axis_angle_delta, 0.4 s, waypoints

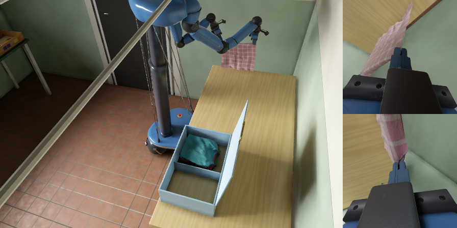R 680 -91 324, 21 23 -95, 60 73 31, 2. L 472 82 303, 38 -18 -91, 14 98 -14, 2. Base. Camera -509 -1739 1469, 18 69 -70, 95 -32 -7

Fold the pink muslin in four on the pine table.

right position: -0.1 -0.1 0.0; rotation: 0.25 -0.93 -0.26 0.2; gripper: 0.0
left position: -0.1 -0.1 0.0; rotation: 0.98 0.09 0.19 0.1; gripper: 0.1
base: 0.0 0.0 0.0
